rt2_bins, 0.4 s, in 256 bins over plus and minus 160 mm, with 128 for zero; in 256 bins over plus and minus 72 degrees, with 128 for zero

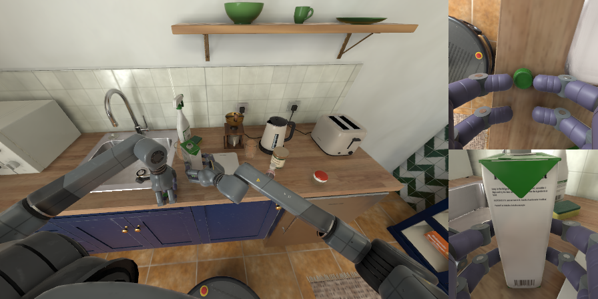R 551 296 83, 49 83 -28, 86 -51 0, 55, tips 22 -37 176, 22 37 176, -22 37 176, -22 -37 176. L 409 364 3, 1 0 -100, 87 50 0, 23, tips 22 20 156, 22 -22 156, -22 -22 156, -22 21 156. Camera 130 25 610, 71 22 -67, 29 -96 0

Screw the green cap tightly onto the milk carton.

0 128 128 128 128 128 128 192 128 132 127 128 121 126 128 121 126 128 134 126 128 127 128 128 128 128 216 128 130 128 128 128 128 128 134 128 128 123 128
